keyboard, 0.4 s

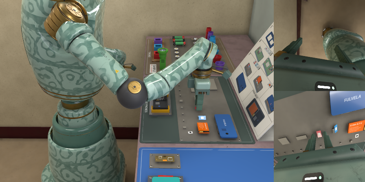R 202 606 908, -1 100 -1, -5 -1 -100, 26. L -129 863 1463, -1 100 -1, -3 -1 -100, 110. Base. Camera 1433, -2 51 86, 100 4 0

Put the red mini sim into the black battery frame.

R> d1 f5
